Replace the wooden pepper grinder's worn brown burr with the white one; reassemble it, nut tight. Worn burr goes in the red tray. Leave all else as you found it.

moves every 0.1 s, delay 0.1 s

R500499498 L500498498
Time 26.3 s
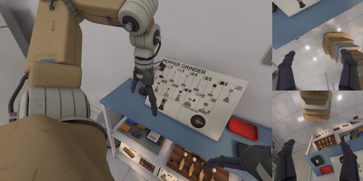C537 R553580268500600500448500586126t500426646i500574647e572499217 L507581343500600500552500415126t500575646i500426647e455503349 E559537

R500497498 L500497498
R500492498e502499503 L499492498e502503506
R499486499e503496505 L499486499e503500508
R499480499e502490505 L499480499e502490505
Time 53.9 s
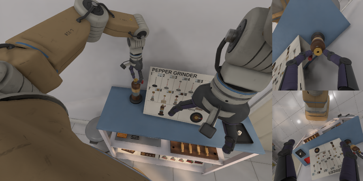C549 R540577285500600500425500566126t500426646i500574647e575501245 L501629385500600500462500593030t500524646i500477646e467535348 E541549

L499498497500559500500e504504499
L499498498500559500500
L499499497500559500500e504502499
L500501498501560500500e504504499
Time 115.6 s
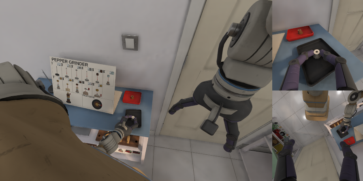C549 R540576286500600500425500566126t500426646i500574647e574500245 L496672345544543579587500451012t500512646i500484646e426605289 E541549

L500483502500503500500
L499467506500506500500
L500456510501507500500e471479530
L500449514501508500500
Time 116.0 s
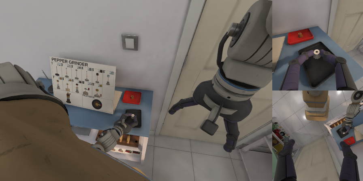C549 R540576286500600500425500566126t500426646i500574647e574500246 L496663347548543576584500446012t500512646i500484646e418600297 E541549

L501448516501508500500
L501447516500508499500
L502446516500509499500
L501447516501510499500
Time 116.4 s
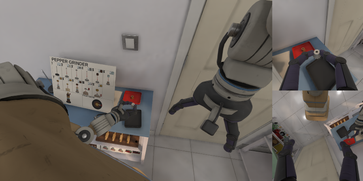C549 R540576286500600500425500566126t500426646i500574647e575500245 L497642353557543570578500437012t500512646i500484646e407586311 E541549

L501453515501510500500
L501461512500509500500
L500476506
hold
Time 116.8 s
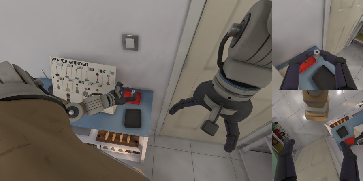C549 R540576286500600500425500566126t500426646i500574647e575500245 L498624359565543562569500428012t500512646i500484646e401570321 E541549

hold
hold
hold
B499502500
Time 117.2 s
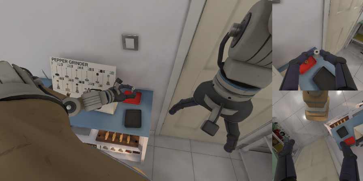C549 R540576286500600500425500566126t500426646i500574647e575500245 L497624359566543562569500427012t500512646i500484646e401570321 E541549

B497505500
B495508500
L499498499 B492512499
B490516499
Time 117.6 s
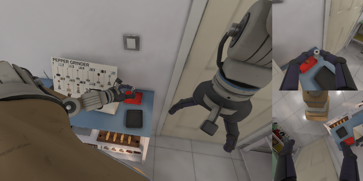C549 R540576286500600500425500566126t500426646i500574647e574500245 L497624359565543562569500427012t500512646i500484646e400570321 E541549

B488520499
B485524500
B483527500
B481530499
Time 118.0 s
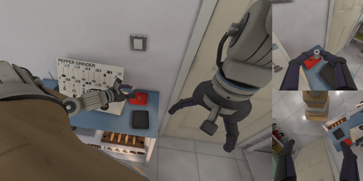C549 R540576286500600500425500566126t500426646i500574647e576500245 L497624359565543562569500427012t500512646i500484646e402570321 E541549

B479533499
B478535499
B477538499
B475541499
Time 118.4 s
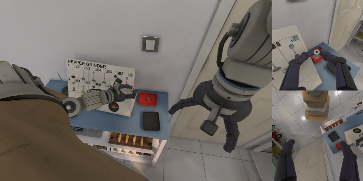C549 R540576286500600500425500566126t500426646i500574647e577500245 L497624359566543562569500427012t500512646i500484646e403570321 E541549

B474543499
B473544498
B472545498
B471546499
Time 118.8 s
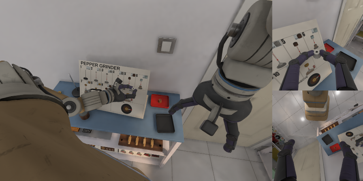C549 R540576285500600500425500566126t500426646i500574647e575500245 L497624359566543562569500427012t500512646i500484646e401570321 E541549

B470548499
B470548499
B469549499
B471547499
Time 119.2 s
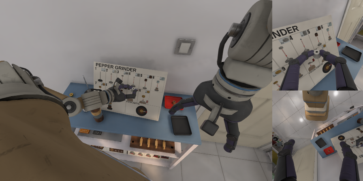C549 R540576286500600500425500566126t500426646i500574647e575500245 L497624359566543562569500427012t500512646i500484646e401570321 E541549

B471548498
B471547498
B471546499
B472544499
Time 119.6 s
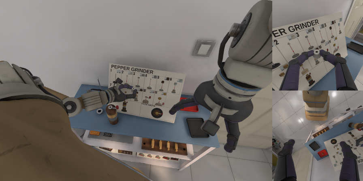C549 R540576285500600500425500566126t500426646i500574647e578500245 L498624359566543562569500427012t500512646i500484646e404570321 E541549

B472544499
B474542499
B475541499
B477537499
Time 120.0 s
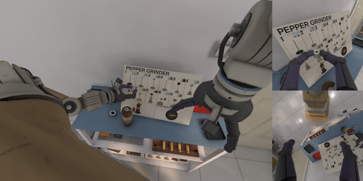C549 R540576286500600500425500566126t500426646i500574647e575500245 L498624359566543562569500427012t500512646i500484646e402570321 E541549

B479535499
B480532499
B482529499
B484526499
